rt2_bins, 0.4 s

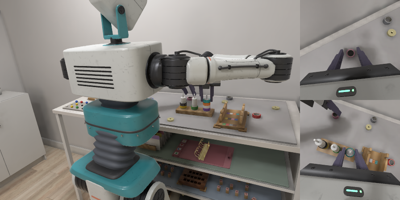R 499 -197 96, 48 13 -87, 26 -97 0, 37. L 685 -32 53, 48 -13 -86, -26 -97 0, 54. Base. Camera -515 -503 476, 79 52 -33, 52 -85 -9

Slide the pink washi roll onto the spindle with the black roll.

0 128 128 128 128 128 128 188 128 128 110 128 128 128 153 128 128 128
